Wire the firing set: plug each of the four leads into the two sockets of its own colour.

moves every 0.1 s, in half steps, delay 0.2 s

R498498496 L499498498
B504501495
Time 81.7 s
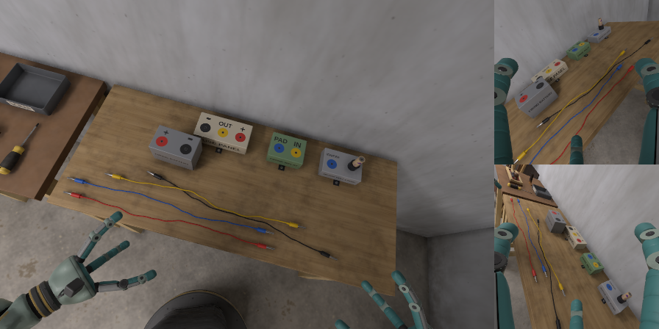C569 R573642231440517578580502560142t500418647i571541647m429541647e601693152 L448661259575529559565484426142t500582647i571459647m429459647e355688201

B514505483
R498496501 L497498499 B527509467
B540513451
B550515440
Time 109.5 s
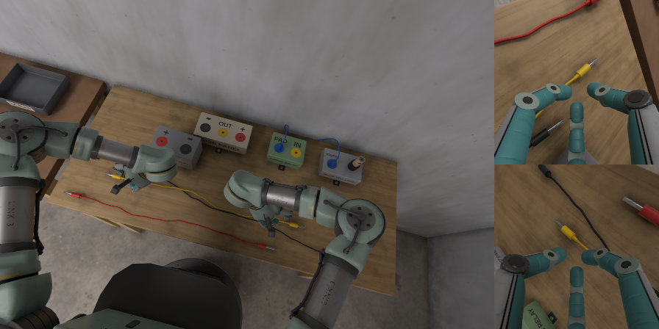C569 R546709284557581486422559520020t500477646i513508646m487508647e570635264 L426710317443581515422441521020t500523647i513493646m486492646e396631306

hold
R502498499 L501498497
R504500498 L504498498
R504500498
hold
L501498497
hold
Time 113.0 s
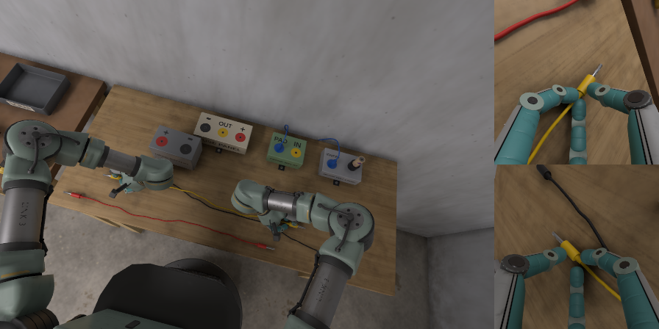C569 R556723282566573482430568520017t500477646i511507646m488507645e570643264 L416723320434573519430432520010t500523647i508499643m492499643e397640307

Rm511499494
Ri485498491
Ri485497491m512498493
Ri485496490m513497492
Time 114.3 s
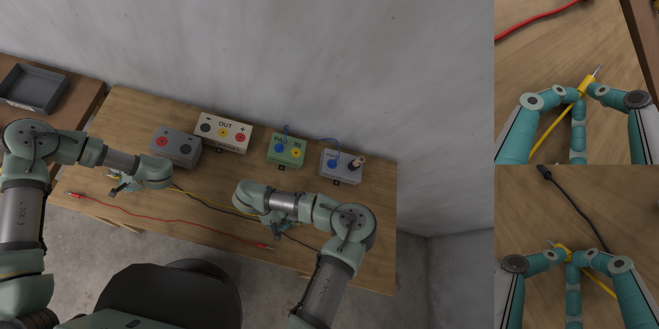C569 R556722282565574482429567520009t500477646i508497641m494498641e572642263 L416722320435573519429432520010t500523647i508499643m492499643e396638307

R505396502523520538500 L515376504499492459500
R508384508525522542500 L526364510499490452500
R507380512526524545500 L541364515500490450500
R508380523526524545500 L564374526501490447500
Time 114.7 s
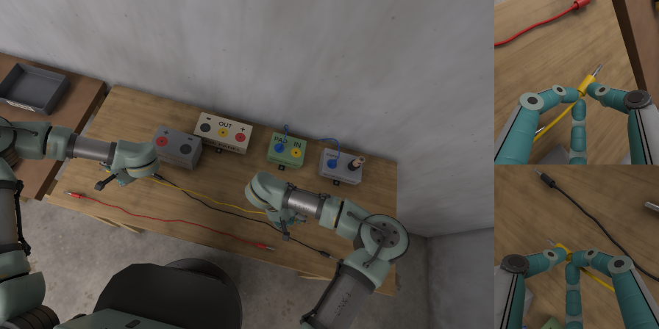C569 R556710282552584484422555531009t500477646i508497641m494498641e582634254 L418707320448583517419445518010t500523647i508499643m492499643e383627302

R510384533526524545500 L585390535499490448500
R514396553526524545500 L605416545499490448500
R518408571527524547500 L620438550499492448500
R522434589527524547500 L628464553501492447500
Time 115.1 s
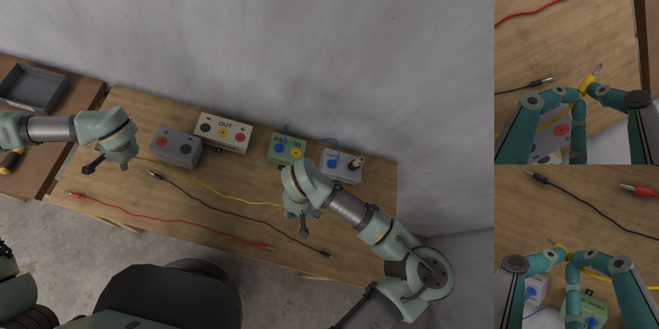C569 R556687286522597495417522551009t500477646i508497641m494498641e593628240 L429682324478597514403477512010t500523647i508499643m492499643e374621297

R523456601527524547500 L632480556501490447500
R523482608526524545500 L630496556501490447500
R523498612526524545500 L629506559500490445500
R524516610528524544500 L627518560500490445500
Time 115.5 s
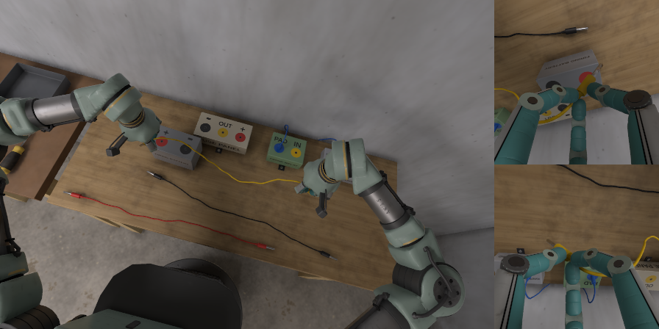C569 R559674302494599509424489564009t500477646i508497641m494497640e597630236 L452674334509599513401508507010t500523647i508499643m492499643e381625301

R523528606528524544500 L622526560501490447500
R520540596527524541500 L613532557501490452500
R517544584523522538500 L600538554502492455500
R515546570522518534500 L584542551502492460500
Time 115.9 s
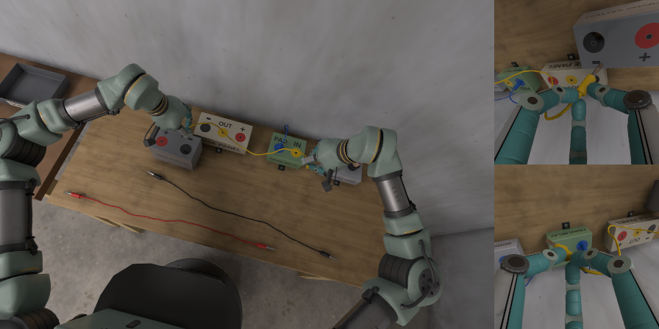C569 R563674320472593525439463570009t500477646i507497641m494497640e595641239 L473675343536592514407536501010t500523647i508499643m492499643e391638305

R512544558520516531500 L568546546502494464500
R509542544518514525500 L549546542502494469500
R506536534513512519500 L536544537501496473500
R504530524510508513500 L521538528500496480500
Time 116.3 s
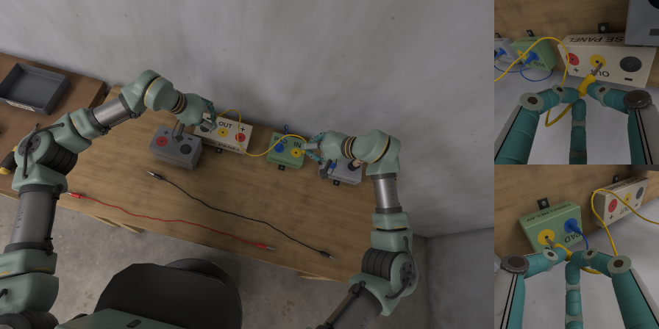C569 R566683337454578543461439569009t500477646i508496641m494497640e592652242 L493682355560578517421561496010t500523647i508499643m492499643e400652306

R501522517506504508500 L513528520501498487500
R499512507 L505516511
R498502501503502501500
hold
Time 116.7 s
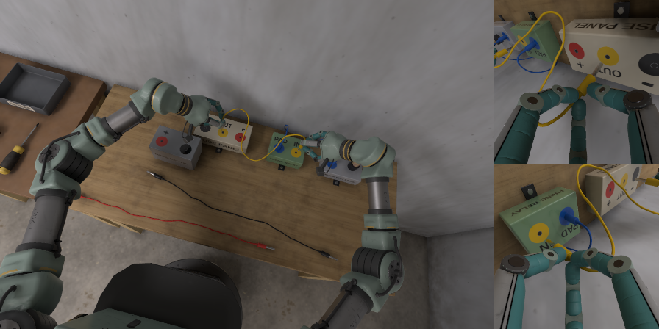C569 R567689342449570550472431567009t500477646i508496641m494497640e590659243 L498690361569570518430571495010t500523647i508499643m492499643e404661305

hold
R497496497500500500500
hold
hold
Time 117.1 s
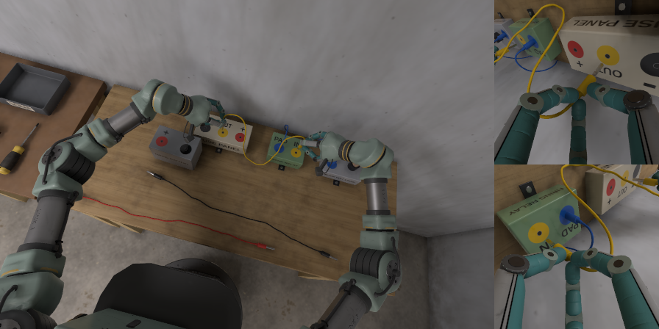C569 R567690343450569551473431567009t500477646i508496641m494497640e590660243 L499691362570569518431572495010t500523647i508499643m492499643e404662305

L497498497
hold
hold
R498508496498502501500 L497508497503500497500
R499518498496504502500 L498520495504502494500
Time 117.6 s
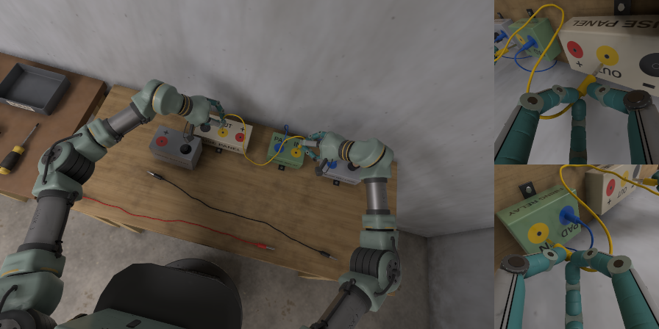C569 R567690343449569551473431567009t500477646i508496641m494497640e590660243 L499691362570569518430572495010t500523647i508499643m492499643e404662305

R499524498 L498526495
R497520499 L498522496
R497518497 L499516498
R497516497 L498516496
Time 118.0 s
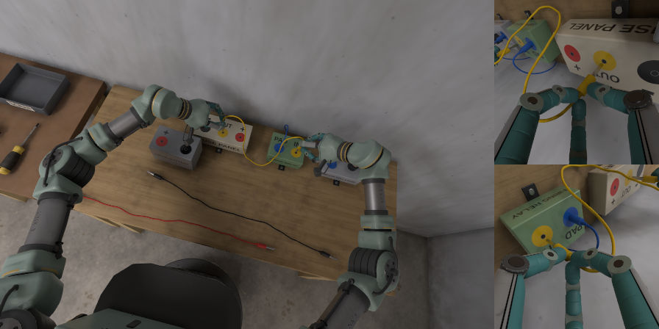C569 R568693343450570551474432568009t500477646i508496641m494497640e589661243 L499694361572567519432573497010t500523647i508499643m492499643e403665304

L498510496
hold
R497498497
hold
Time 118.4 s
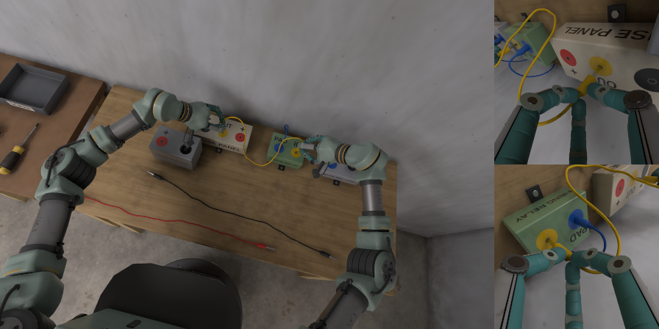C569 R567696343450570551474432568009t500477646i508496641m494497640e589663243 L499697361572567519432574497010t500523647i508499643m492499643e403667304

hold
hold
hold
R497496497
hold
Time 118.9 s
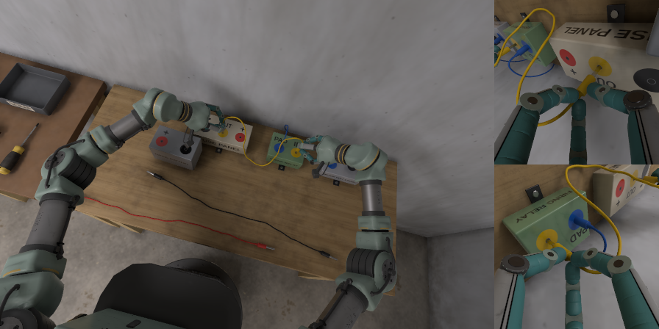C569 R567696343450570551474432568009t500477646i508496641m494497640e589663243 L499697361572567519432574497010t500523647i508499643m492499643e403667304

hold
R498504495 L497506497
R498514495 L497514497
R499524494 L494526496
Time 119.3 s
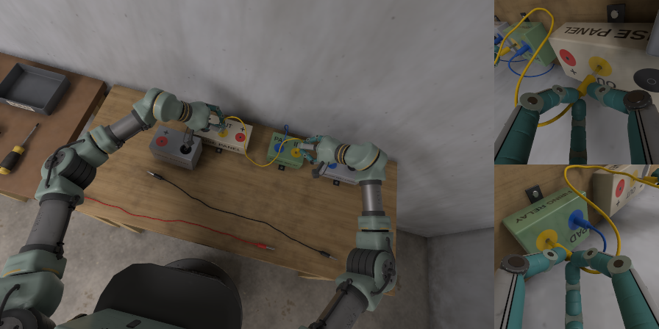C569 R567696343450570551474432568009t500477646i508496641m494497640e589663243 L499697361572567519432574497010t500523647i508499643m492499643e403667304

R502530495 L494530496
R502540495 L492540497
R500550496m512496493 L493544499
R498558496i484494489 L494548501
